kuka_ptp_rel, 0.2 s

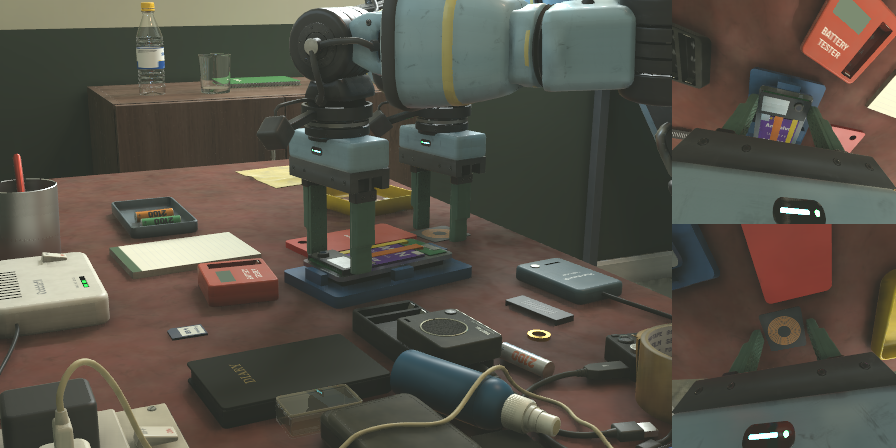R joints 110 34 -89 119 -103 89 -105, 420 -109 12, 0 0 -100, 18 -98 0, 61. L joints 116 6 -86 60 82 -89 65, 616 30 39, -1 0 -100, 19 -98 0, 69. Torso joints 314. Camera 954 828 300, -37 -89 -26, -92 39 0

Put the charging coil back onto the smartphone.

R: PTP_REL {A1 0.00, A2 0.03, A3 0.01, A4 0.07, A5 -0.01, A6 0.01, A7 0.04}
R: GRIP(47.7)
L: PTP_REL {A1 0.01, A2 0.01, A3 0.00, A4 0.08, A5 0.00, A6 -0.03, A7 0.07}
L: GRIP(80.0)
